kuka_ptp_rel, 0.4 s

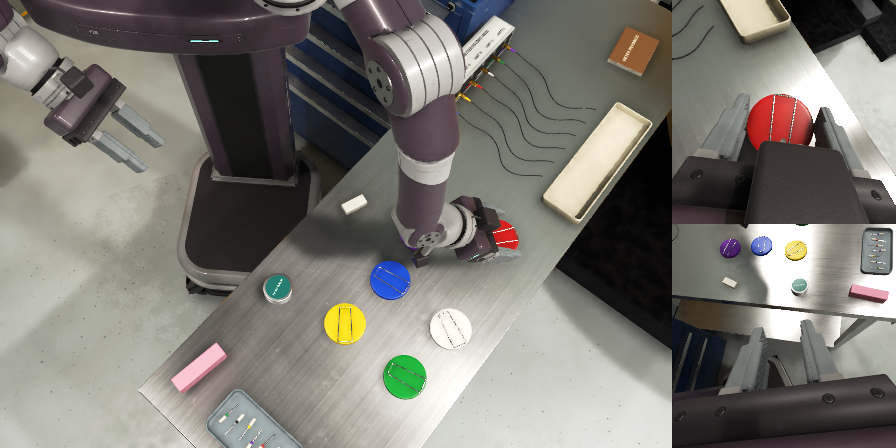R joints -14 3 43 126 116 40 10, 327 12 259, 24 66 -71, 95 -32 1, 35. L joints 35 66 28 78 80 -48 -11, 317 568 48, -23 73 -64, 95 30 -1, 69. Torso joints 864. Camera 728 307 953, -41 -3 -91, -8 100 1

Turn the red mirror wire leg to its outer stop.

R: PTP_REL {A1 -3.02, A2 1.02, A3 0.55, A4 -2.38, A5 1.85, A6 -0.25, A7 -0.72}
L: PTP_REL {A1 0.43, A2 -15.31, A3 7.43, A4 14.35, A5 -22.87, A6 -2.00, A7 0.22}
L: GRIP(58.7)
